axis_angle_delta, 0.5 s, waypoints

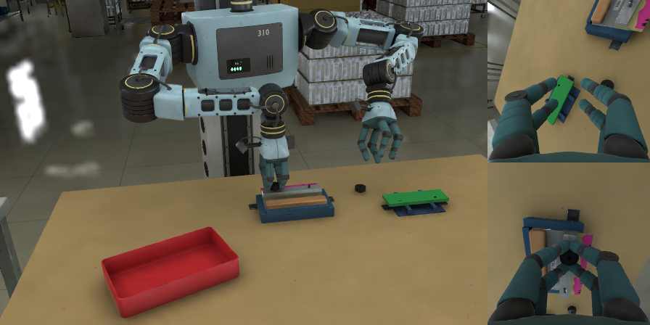R 408 -52 844, 0 0 -100, -99 12 0, 0, tips 19 -5 131, 19 8 131, -19 6 131, -19 -5 131. L 465 212 897, 55 -30 -78, -83 -24 -50, 33, tips 19 24 131, 19 -24 131, -19 -24 131, -19 24 131. Base. Camera 1438 -458 1412, -87 28 -42, 32 94 -5

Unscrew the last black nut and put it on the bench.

right position: -0.1 0.0 0.1; rotation: 0.01 0.01 1.00 66.6; thumb: -0.1 0.8 -0.3; index: 0.0 -1.2 -0.6; middle: 0.0 -1.2 -0.6; ring: 0.0 1.3 -0.6
left position: 0.0 0.0 0.0; gripper: 3.2; index: 0.0 0.0 0.0; middle: 0.0 -0.1 0.0; ring: 0.0 0.0 0.0
base: 0.0 0.0 0.0
